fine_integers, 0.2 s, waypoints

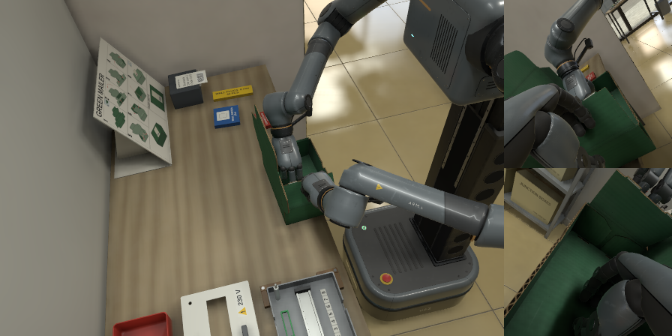R 450 -31 819, 0 -3 -100, 5 100 -3, 22, tips 17 27 123, 25 64 124, 6 67 124, -13 40 66. L 424 141 919, 4 -23 -97, -18 96 -24, 36, tips 17 -20 123, 26 -73 125, 6 -73 125, -13 -40 66. Base. Camera 607 726 1776, -3 -65 -76, -98 19 -12
45040,-3077,81857,-816,-31366,411,2201,1672,2731,12338,2511,6438,12376,560,6727,12399,-1311,4027,6640,42415,14098,91922,-2804,30926,-3734,3596,1652,-2039,12319,2592,-7314,12456,560,-7255,12468,-1312,-4030,6642,0,0,0

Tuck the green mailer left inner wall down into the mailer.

45020,-3504,80567,-863,-31296,732,3149,1718,2594,12376,2611,7631,12581,560,7125,12599,-1322,4027,6650,42955,11479,90409,-1725,31091,-3614,3692,1638,-2010,12322,2584,-7336,12460,560,-7291,12402,-1313,-4029,6653,-2,0,3
